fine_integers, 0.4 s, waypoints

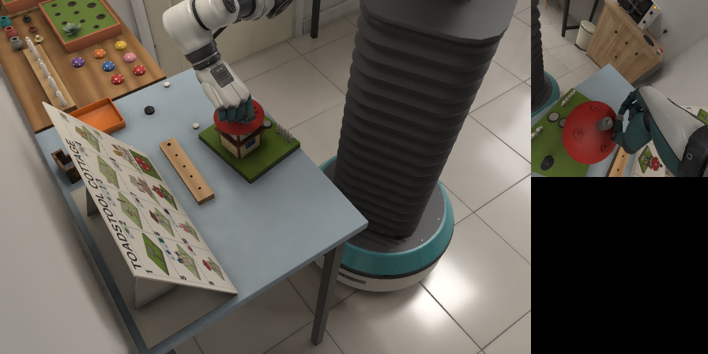R 449 -287 942, 0 1 -100, 33 94 1, 4, tips 18 33 106, 18 60 108, 6 45 63, -10 43 56, -22 42 51. Base. Camera 1043 107 1684, -52 -29 -80, -46 89 -2
44882,-28717,94197,-5218,-30962,-85,375,1772,3336,10585,1839,5954,10788,649,4468,6279,-1042,4323,5561,-2212,4209,5109,0,0,0

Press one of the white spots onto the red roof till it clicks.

44878,-28754,93027,-5216,-30960,-76,0,1844,3761,10353,1926,5426,10532,648,4470,6271,-1063,4355,5529,-2173,4209,5126,-4,14,0
